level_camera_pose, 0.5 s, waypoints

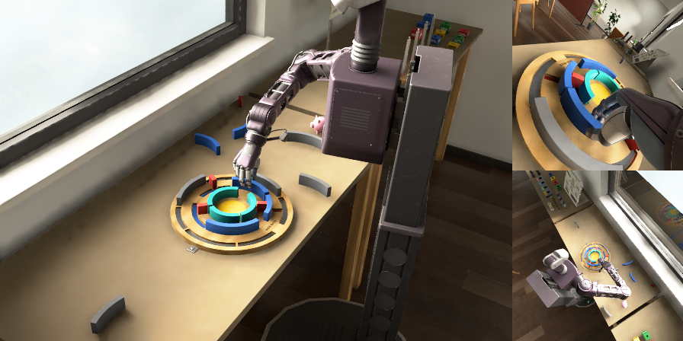R 15 1002 1399, 2 100 -4, -49 -2 -87, 11, tips 13 26 104, 20 49 106, 5 50 105, -8 34 54, -16 30 50. Base. Camera 1847, 2 56 82, 100 -3 0
R504750600502600496451498413011t500500500i500500500m500500500r500500500l500500500 B500500500

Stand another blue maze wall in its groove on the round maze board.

R504752600502600498450499413015t500497500i500503500m500503500
